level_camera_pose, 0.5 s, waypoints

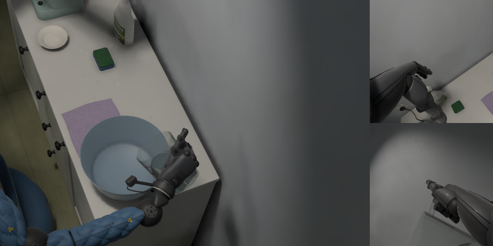R 143 1290 741, 2 24 97, 79 -60 13, 0, tips 68 95 79, 25 41 60, 6 45 58, -14 43 52. L -112 1146 1159, 0 100 0, -91 0 -41, 96, tips 17 13 122, 29 -106 123, 6 -107 125, -18 -107 121. Camera 1592, 10 85 52, 99 -12 0
R536822435502524597579440513000t500500500i500500500m500500500r500500500 L472786540500600500409500459096t500500500i500500500m500500500r500500500

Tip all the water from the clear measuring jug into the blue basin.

R532824438506532595571432519000t498501500i500502498m500502496r500501497
